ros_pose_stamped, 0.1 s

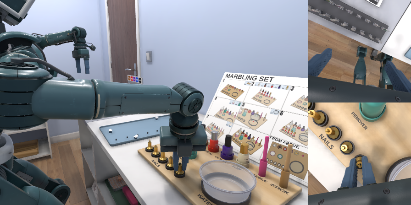R 324 -564 44, 19 22 -96, 75 -66 0, 11. L 393 223 263, 0 0 -100, 0 -100 0, 110. Base. Camera -37 -863 335, 65 72 -23, 74 -67 -1
right_pose: {position: {x: 0.3235, y: -0.5643, z: 0.0445}, orientation: {x: -0.901, y: -0.410, z: -0.132, w: 0.061}}
right_gripper: {position: 0.0110}
left_pose: {position: {x: 0.3928, y: 0.2234, z: 0.2628}, orientation: {x: 1.000, y: 0.000, z: 0.000, w: 0.000}}
left_gripper: {position: 0.1100}
base: {forward: 0.0000, left: 0.0000, turn_left: 0.000}

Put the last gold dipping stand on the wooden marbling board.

right_pose: {position: {x: 0.3236, y: -0.5643, z: 0.0444}, orientation: {x: -0.900, y: -0.410, z: -0.132, w: 0.060}}
right_gripper: {position: 0.0280}
left_pose: {position: {x: 0.3929, y: 0.2233, z: 0.2628}, orientation: {x: 1.000, y: 0.001, z: 0.000, w: 0.000}}
base: {forward: -0.0002, left: -0.0002, turn_left: 0.000}
